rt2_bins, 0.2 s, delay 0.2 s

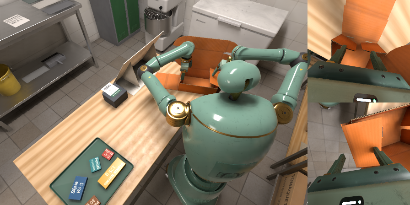R 485 -88 112, 11 20 -97, 20 95 22, 86. L 529 153 93, 0 0 -100, 99 -17 0, 72. Base. Camera -305 355 911, 59 0 -81, 0 -100 0

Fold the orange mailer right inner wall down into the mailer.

0 132 133 115 120 113 128 56 128 128 128 128 128 128 86 128 128 128
